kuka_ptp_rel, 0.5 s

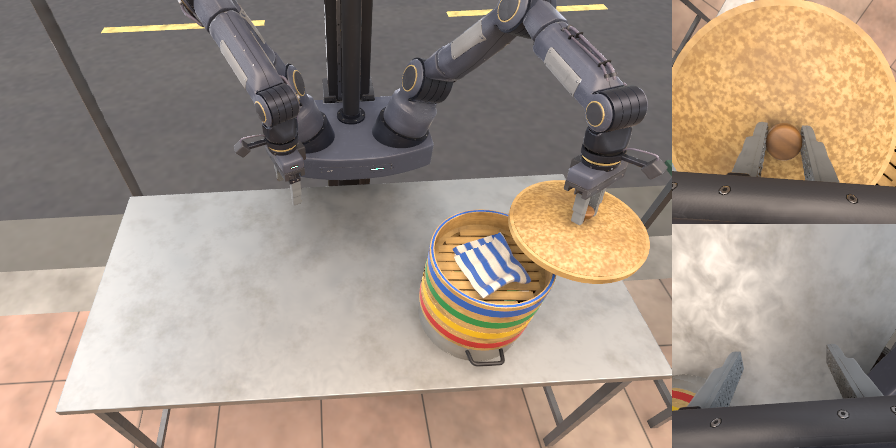R joints 9 15 27 111 151 -65 98, 391 -179 1063, 0 0 -100, -91 -41 0, 80. L joints 13 31 1 60 -24 74 19, 577 417 1125, 17 9 -98, 49 -87 0, 31. Torso joints 566. Base. Camera 1144 -93 1796, -65 2 -76, 6 100 -2

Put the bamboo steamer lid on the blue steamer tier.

L: PTP_REL {A1 -9.88, A2 -1.17, A3 -0.10, A4 7.87, A5 -2.67, A6 -2.02, A7 12.25}
L: GRIP(0.0)
